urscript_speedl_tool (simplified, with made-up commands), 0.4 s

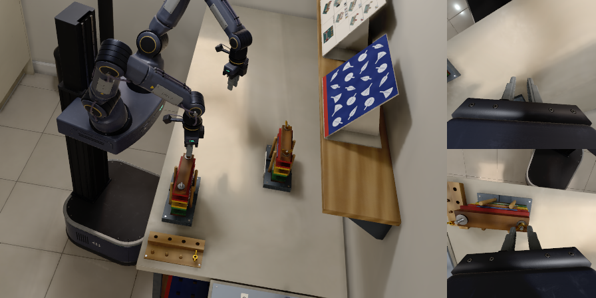R 43 1323 1235, 0 100 0, -8 0 100, 23. L 204 1293 1591, 0 100 0, 60 0 80, 24. Base. Camera 1535, 9 72 68, 99 -13 0

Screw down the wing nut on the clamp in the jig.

right: speedl(in_tool([0.000, -0.001, -0.001, -0.01, 0.00, -2.09]), a=5)
right: rq_move(213)
left: speedl(in_tool([0.000, 0.000, 0.000, 0.00, 0.00, 0.00]), a=5)
left: rq_move(200)
set_base([0.000, 0.000, 0.000])
